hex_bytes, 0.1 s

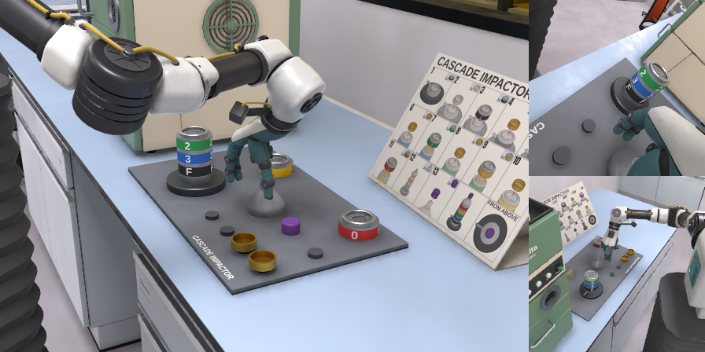R -22 484 1109, 1 100 0, -61 1 79, 84, tips 15 -3 124, 24 96 125, 6 96 125, -10 40 66, -21 39 60. Base. Camera 581, 0 39 92, 100 0 0

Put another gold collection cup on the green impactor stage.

8B276B8638028066BE1F4800800800800800800800800800800800800800800800800800800
